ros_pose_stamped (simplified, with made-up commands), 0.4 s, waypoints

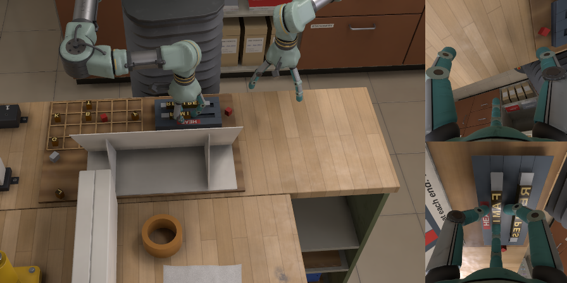R 438 -20 896, 0 0 -100, -81 59 0, 32, tips 0 -23 147, 22 11 146, -21 13 146. L 443 261 990, 0 0 -100, 0 -100 0, 142, tips 0 82 147, 71 -41 147, -71 -41 147. Base. Camera 1572 -190 2214, -60 14 -78, 19 98 2
right_pose: {position: {x: 0.4378, y: -0.0199, z: 0.8961}, orientation: {x: 0.452, y: -0.892, z: 0.001, w: 0.002}}
right_gripper: {position: 0.0318}
right_thumb: {thumb_x: 0.0000, thumb_y: -0.0228, thumb_z: 0.1469}
right_index: {index_x: 0.0216, index_y: 0.0110, index_z: 0.1461}
right_middle: {middle_x: -0.0212, middle_y: 0.0125, middle_z: 0.1464}
left_pose: {position: {x: 0.4431, y: 0.2610, z: 0.9899}, orientation: {x: -1.000, y: 0.000, z: 0.001, w: 0.000}}
left_gripper: {position: 0.1421}
left_thumb: {thumb_x: 0.0000, thumb_y: 0.0820, thumb_z: 0.1466}
left_index: {index_x: 0.0711, index_y: -0.0410, index_z: 0.1465}
left_middle: {middle_x: -0.0711, middle_y: -0.0410, middle_z: 0.1465}
base: {forward: 0.0000, left: 0.0000, turn_left: 0.000}

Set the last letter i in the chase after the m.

right_pose: {position: {x: 0.4437, y: -0.0159, z: 0.9161}, orientation: {x: 0.452, y: -0.892, z: 0.001, w: 0.002}}
right_gripper: {position: 0.0314}
right_thumb: {thumb_x: 0.0000, thumb_y: -0.0232, thumb_z: 0.1470}
right_index: {index_x: 0.0209, index_y: 0.0125, index_z: 0.1472}
right_middle: {middle_x: -0.0210, middle_y: 0.0124, middle_z: 0.1469}
left_pose: {position: {x: 0.4432, y: 0.2606, z: 0.9898}, orientation: {x: -1.000, y: 0.000, z: 0.001, w: 0.001}}
base: {forward: -0.0002, left: 0.0000, turn_left: 0.000}
